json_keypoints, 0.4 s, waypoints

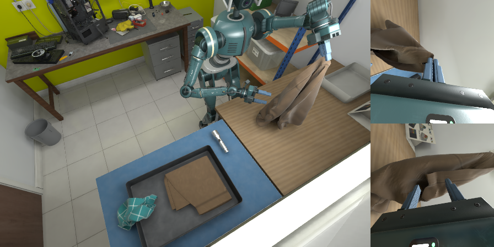R 485 -28 203, 72 69 -1, 1 1 100, 63. L 593 64 523, 74 -1 -67, 66 -17 73, 2. Base. Camera 910 -745 1021, -50 21 -84, 44 90 -4
{"right": {"points": [398.4, -111.1, 204.5, 484.7, -28.6, 161.4, 485.5, -27.7, 244.3]}, "left": {"points": [503.8, 65.5, 604.1, 600.0, 61.8, 531.6, 585.2, 65.7, 515.2]}, "base": [0.0, 0.0, 0.000]}

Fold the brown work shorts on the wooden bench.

{"right": {"points": [412.3, -95.9, 202.7, 498.7, -13.5, 161.0, 499.3, -12.4, 241.0]}, "left": {"points": [503.6, 66.1, 605.0, 598.8, 62.0, 531.5, 585.5, 65.4, 516.8]}, "base": [0.3, 0.2, 0.000]}
